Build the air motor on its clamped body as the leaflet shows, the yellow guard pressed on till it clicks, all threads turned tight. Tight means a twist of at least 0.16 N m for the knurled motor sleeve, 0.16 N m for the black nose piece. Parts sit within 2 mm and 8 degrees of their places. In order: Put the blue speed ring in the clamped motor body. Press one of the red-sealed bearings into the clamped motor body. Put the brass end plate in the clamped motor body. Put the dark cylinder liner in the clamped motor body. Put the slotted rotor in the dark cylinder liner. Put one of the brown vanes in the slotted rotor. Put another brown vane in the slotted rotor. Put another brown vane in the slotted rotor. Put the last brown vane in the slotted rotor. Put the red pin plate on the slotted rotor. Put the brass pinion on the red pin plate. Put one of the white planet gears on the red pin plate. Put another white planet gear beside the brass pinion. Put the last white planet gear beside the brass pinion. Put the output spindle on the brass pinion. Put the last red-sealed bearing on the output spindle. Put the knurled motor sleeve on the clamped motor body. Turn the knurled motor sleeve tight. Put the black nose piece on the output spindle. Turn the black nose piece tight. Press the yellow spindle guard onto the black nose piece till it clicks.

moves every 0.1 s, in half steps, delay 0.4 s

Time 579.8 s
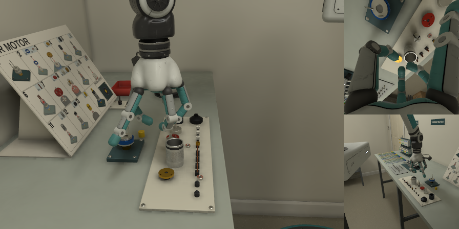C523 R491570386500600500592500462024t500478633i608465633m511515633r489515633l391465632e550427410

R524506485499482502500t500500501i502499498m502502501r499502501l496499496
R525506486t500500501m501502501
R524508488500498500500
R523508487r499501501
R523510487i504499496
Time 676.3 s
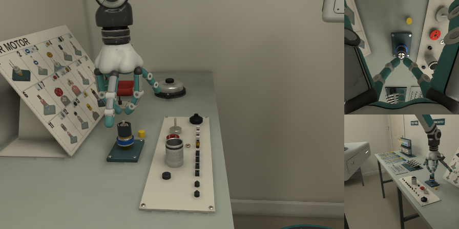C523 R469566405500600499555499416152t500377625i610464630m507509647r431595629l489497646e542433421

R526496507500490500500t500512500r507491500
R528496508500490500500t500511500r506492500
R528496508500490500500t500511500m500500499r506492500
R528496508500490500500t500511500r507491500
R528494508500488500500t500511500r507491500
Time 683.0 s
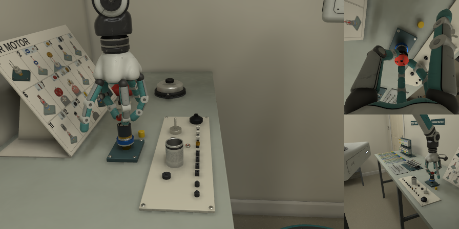C523 R469570402500600501584500446028t500478646i599468641m513518647r487518647l411471645e541437419

R504500502
R504502502501502498500
R502506501
R502508501
R504510502
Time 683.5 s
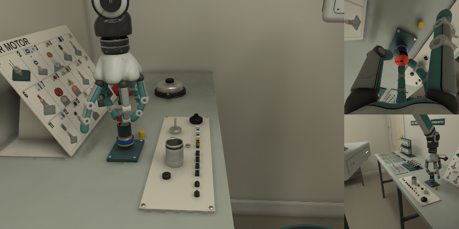C523 R469570402500600501585500447028t500478646i599468641m513518647r487518647l411471645e541437419

R504510502
R502506501
hold
hold
Rt500506497m497494497r503495498
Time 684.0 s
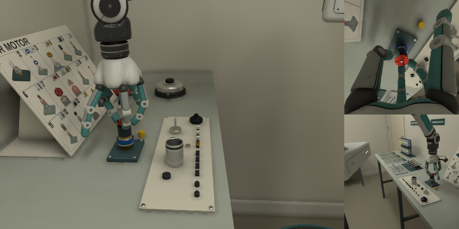C523 R469572402501600501584500446028t500478646i599468641m513518647r487518647l411471645e540439419

Rt500502499i501500500m499498499r501498499
Rt500499500m500501500r500501500
Rm500501500r500501500
Rt500499500m500501500r500501500
Ri499500501m501501500r499501500
R504498500t500497500i500500501m502503500r498502500l498500499
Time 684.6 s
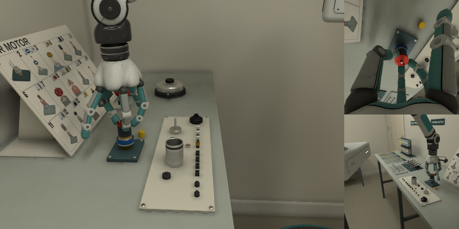C523 R469573402501600501584500446029t500478646i599468641m513518647r486518647l411471645e540440419

Rt500496500i501500500m503503500r497503500
Ri504499497r498503500l492497496
Ri509497493l486495492
R502494501i510497492l486495492
R502482501l488496492
R504468502499500502500i505498496l490497492
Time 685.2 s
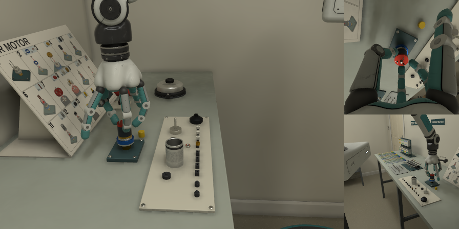C523 R469574402501600501584500446037t500473647i599468640m516522647r484521647l410471644e540440419

R504462502l493498494
R502464501497500501500i504499496
R502478501i503499497l497499497
hold
R504498502
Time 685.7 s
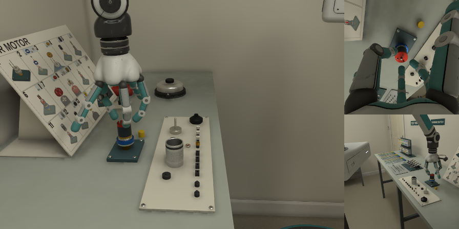C523 R469569402501600501584500446040t500472647i609465633m517523647r483523647l391465633e541437419

hold
Rt500499500
Rt500491503m505507502r495507502
Rt500471506m517523505r483523505
Rt500454504m528539503r471540503
Rt500448497m529541498r470542498
Rm522531494r478530494
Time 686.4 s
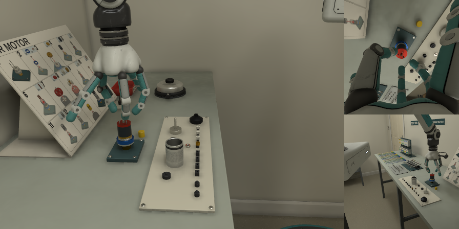C523 R469566402501600500584500446041t500472647i612463629m517523647r483523647l387463629e542434420

hold
Rt500494497m505507497
Rt500498499
Rt500502500m500499500r501499500
R503496499t500506500m497496500r503496500
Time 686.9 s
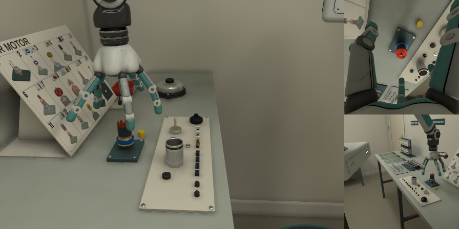C523 R469566402501600500584500446156t500412648i612463629m550569648r450569648l387463629e542434420

R504494500499502502500t500510500m495493500r505493500
R506492501499504502500t500511500m494492500r506492500
R508494502500506500500t500510500m494492500r506491500
R508496502500510500500t500507500m494492500r506491500
R511496501500514500500t500505500m494492500r507491500
